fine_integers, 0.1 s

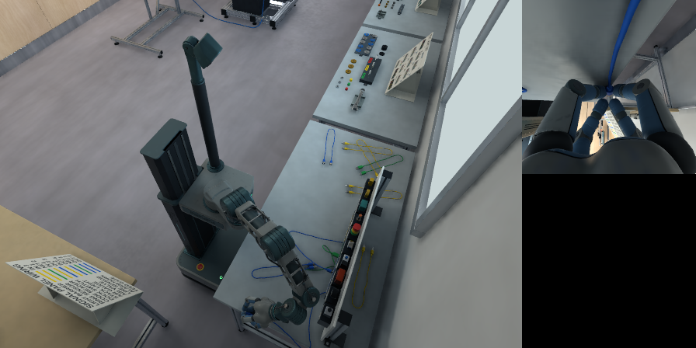R 395 -376 23, -68 -17 -72, -33 -81 50, 12, tips 0 -18 156, 21 0 157, 0 13 154, -15 0 155. Base. Camera 590 -611 1385, -27 53 -81, 90 44 -1
39472,-37577,2323,25124,-7066,-9221,1229,0,-1782,15594,2061,0,15724,0,1348,15417,-1461,0,15470,0,0,0

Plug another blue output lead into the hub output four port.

39575,-37569,2513,25133,-7042,-9218,1145,0,-1707,15582,1300,0,15370,0,1273,15351,-1418,0,15450,20,0,6
